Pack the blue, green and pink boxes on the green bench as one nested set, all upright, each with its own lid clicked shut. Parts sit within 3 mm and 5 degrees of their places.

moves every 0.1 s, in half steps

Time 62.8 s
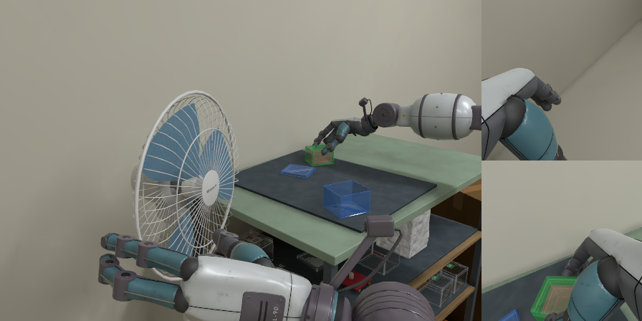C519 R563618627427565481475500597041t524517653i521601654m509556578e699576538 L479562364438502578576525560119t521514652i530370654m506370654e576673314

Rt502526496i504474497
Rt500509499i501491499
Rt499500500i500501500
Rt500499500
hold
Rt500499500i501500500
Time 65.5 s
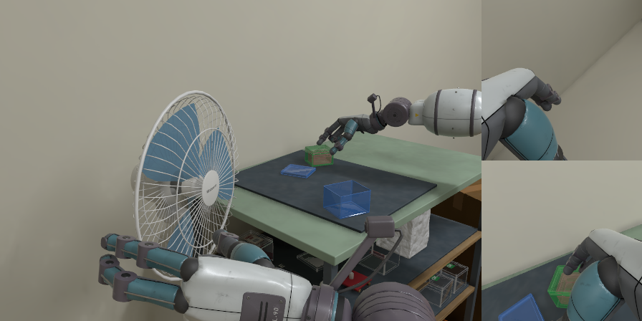C519 R567612614426565481475499597057t521505653i522611654m509554593e711573536 L479562364438502578576525560119t521514652i530370654m506370654e576673314

R500516500
R500516500
R500516500
R498524499
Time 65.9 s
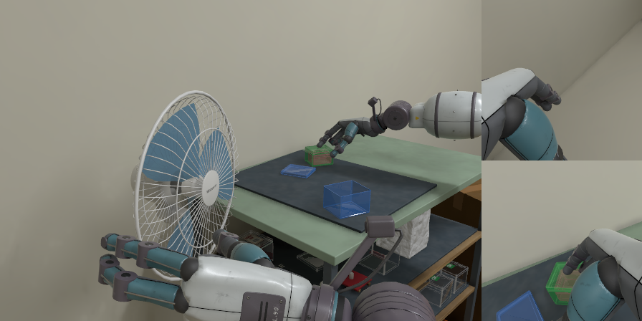C519 R567615614426565482475499597057t521505653i523611654m509554593e711573536 L479562364438502578576525560119t521514652i530370654m506370654e576673314

R498532501i498500500
R498540499i497500500
R496546499i496500500
R494550500
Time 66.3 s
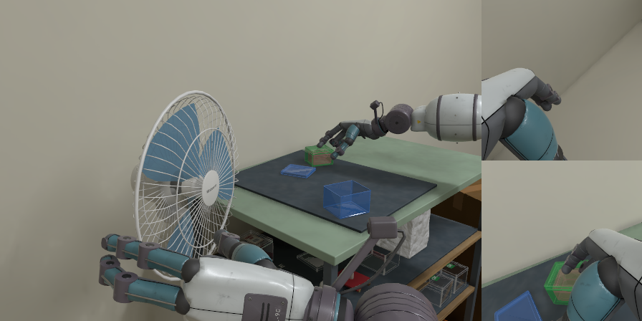C519 R568616614425564484475496597057t521505653i526611655m509554593e712574536 L479562363438502578576525560119t521514652i530370654m506370654e576673314

R493552502i495499500
R491554502i494499500
Ri493499500
Ri491499500
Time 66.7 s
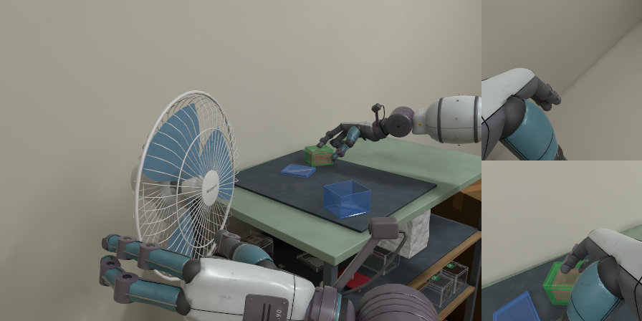C519 R568616614424563485476493597057t521505653i527611655m509554593e712574536 L480561363438502578576525560119t521514652i530370654m506370654e576673314

hold
Ri490499499
R489548501i489499499
R489538501
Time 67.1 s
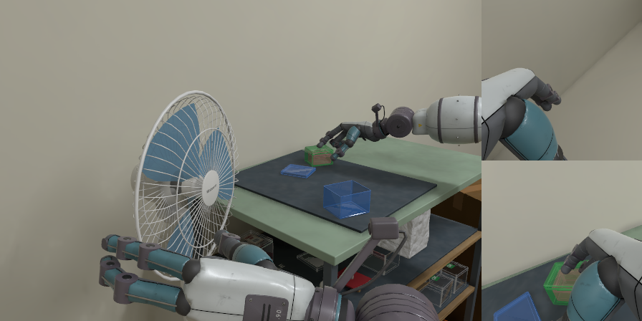C519 R568616614423563486476492597057t521505653i526611655m509554593e712574536 L480561363438502578576525560119t521514652i530370654m506370654e576673314

R491524502i489499499
R491514502i488498498
R493504502i488498498
R498494501
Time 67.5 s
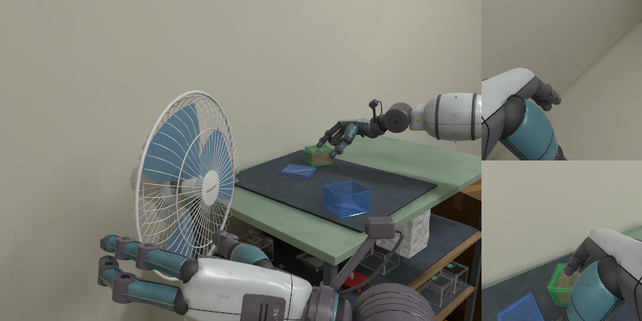C519 R567614614425564483474496597057t521505653i519611654m509554593e711574536 L479562363438502578576525560119t521514652i530370654m506370654e576673314

R499488504i493498499e493486502
R498484514e487492503
R493484525i497499499e478498504
R490496543498500501500i501500500
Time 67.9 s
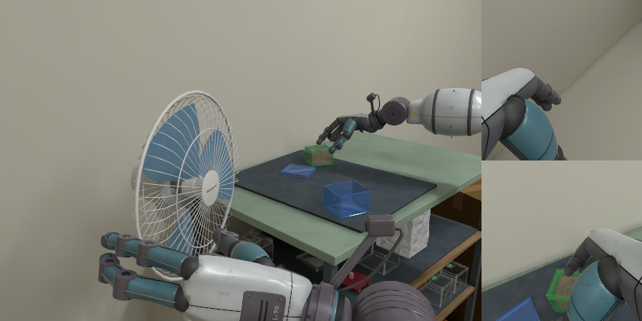C519 R567612616426565481475499597056t521505653i519610655m509554593e709572536 L479561364438502578576525560119t521514652i530370654m506370654e576673314

R485502556496502505500i502500500
R486508552
R490512537
R497518520
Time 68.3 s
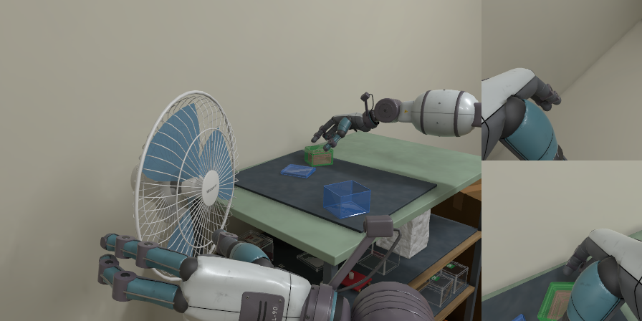C519 R564613627425563480475500597056t521505653i521610655m509554593e700575538 L479562364438502578576525560119t521514652i530370654m506370654e576673314

R500524508
R501522502
hold
hold
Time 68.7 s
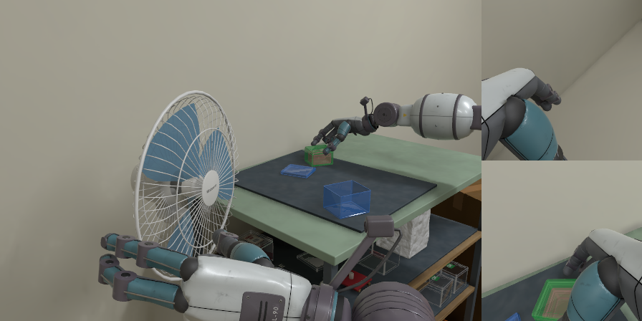C519 R564616627425563481475500597056t521505653i521610655m509554593e699576538 L479562364438502578576525560119t521514652i530370654m506370654e576673314

hold
R500506500t500503500i500498500
R498512499t500506500i500495500
Rt500509500i500491500
Rt500511500i500490500
